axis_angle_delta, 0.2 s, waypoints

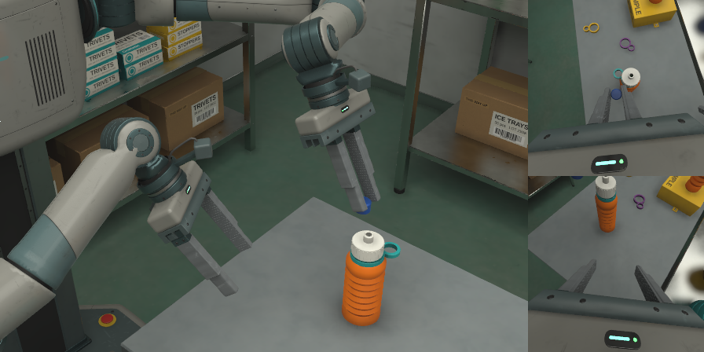R 576 55 121, 48 31 -82, 52 -85 -2, 92. L 678 247 195, 47 0 -88, 0 -100 0, 25. Camera 1194 -548 908, -55 60 -58, 74 68 0

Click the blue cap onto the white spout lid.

right position: 0.0 0.0 0.0; rotation: 0.62 -0.68 0.39 0.4; gripper: 9.1
left position: 4.4 -4.3 1.5; rotation: 0.04 -0.05 -1.00 5.1; gripper: 0.1
